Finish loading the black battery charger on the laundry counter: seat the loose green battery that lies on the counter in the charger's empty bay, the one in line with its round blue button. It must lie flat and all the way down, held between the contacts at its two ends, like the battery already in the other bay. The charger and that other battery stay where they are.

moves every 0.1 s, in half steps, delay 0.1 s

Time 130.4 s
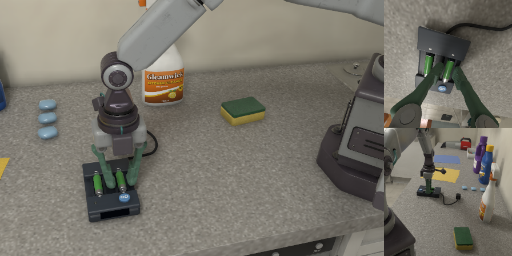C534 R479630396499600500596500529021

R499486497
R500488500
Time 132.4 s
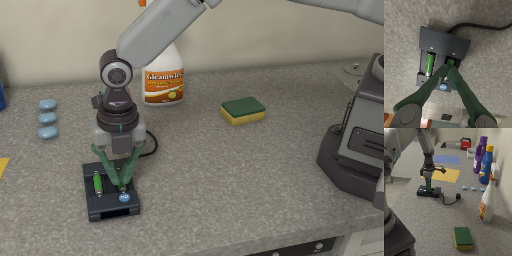C534 R479629396500600500596500529000

hold
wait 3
R502480501500500500540
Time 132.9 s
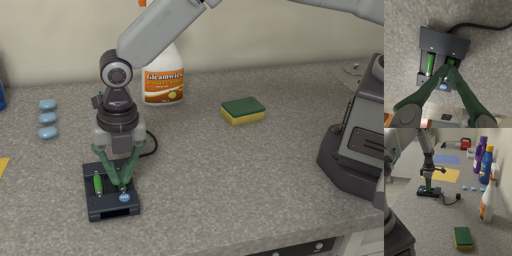C534 R479629396500600500596500529000

R504458501500500500540
R510434503500500500540
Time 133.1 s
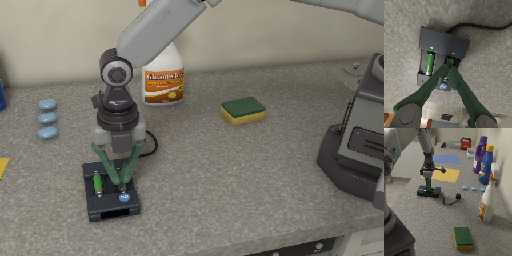C534 R479628396499600500596500529002

R518420504500500500540
R522424505500500500524
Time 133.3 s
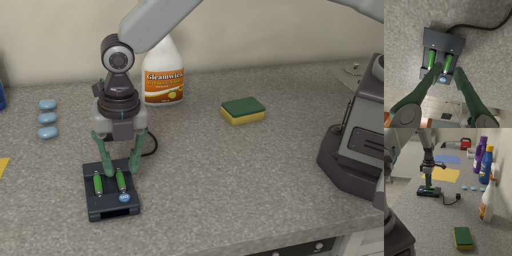C534 R481618397499600500596501529047

R522438505
R518454504
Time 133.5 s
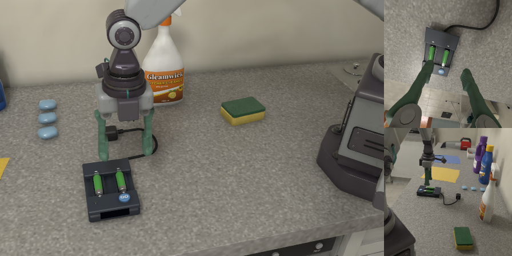C534 R483610397499600500596501529061

R512470502
R506484500
